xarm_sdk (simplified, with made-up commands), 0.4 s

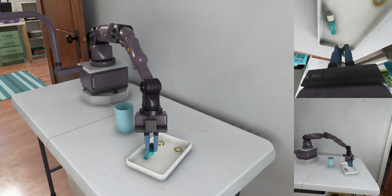R 606 -116 811, 20 -14 -97, 58 82 1, 12. Camera 1134 -461 1246, -77 49 -40, 54 84 -2
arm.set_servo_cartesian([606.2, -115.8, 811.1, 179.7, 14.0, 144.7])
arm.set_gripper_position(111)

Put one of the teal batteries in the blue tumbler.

arm.set_servo_cartesian([531.3, -104.6, 864.0, 179.8, 8.5, 143.1])
arm.set_gripper_position(0)
